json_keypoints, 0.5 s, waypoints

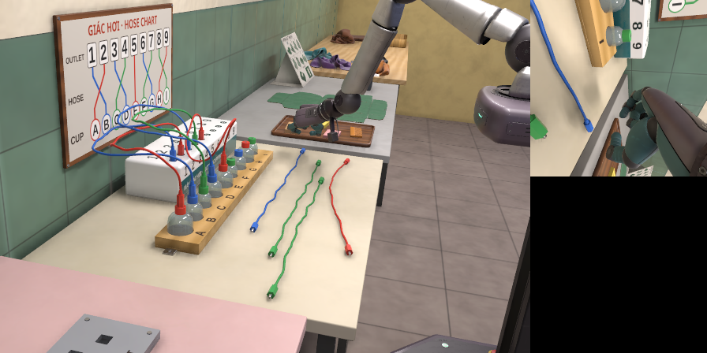R 607 -316 77, 9 -73 -68, 99 10 3, 15, tips 17 26 106, 17 67 107, 6 44 74, -10 40 66, -21 39 60. Base. Camera 368 1385 566, 19 -92 -35, -97 -23 6
{"arm": {"points": [596.3, -229.1, 158.7, 589.8, -318.0, 76.6, 624.2, -314.7, 77.5], "thumb": [16.8, 26.0, 106.4], "index": [17.3, 67.4, 107.2], "middle": [6.5, 43.7, 74.3], "ring": [-10.0, 40.1, 66.2], "little": [-21.2, 38.9, 59.9]}, "base": [0.0, 0.0, 0.000]}

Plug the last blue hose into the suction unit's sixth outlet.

{"arm": {"points": [615.7, -264.8, 156.0, 597.8, -352.5, 74.1, 632.5, -352.7, 74.1], "thumb": [16.8, 25.9, 106.4], "index": [17.4, 67.8, 107.3], "middle": [6.5, 43.8, 74.4], "ring": [-10.0, 40.0, 65.9], "little": [-20.9, 38.9, 59.7]}, "base": [0.0, 0.1, 0.000]}
